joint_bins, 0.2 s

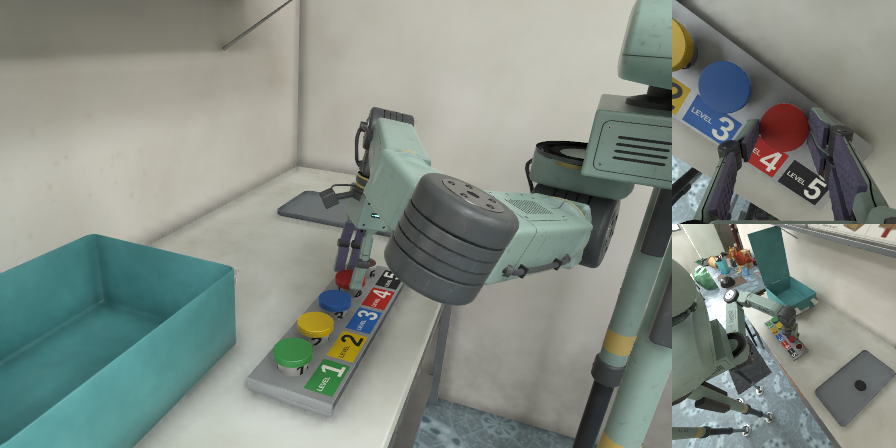R joints -81 101 73 142 80 94 -105, 539 64 64, 13 12 -98, 67 -74 0, 53. Torso joints 589. Base. Camera 220 751 459, 43 -82 -38, -88 -48 5

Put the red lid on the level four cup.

128 128 128 128 128 128 128 106 128 128 128 128
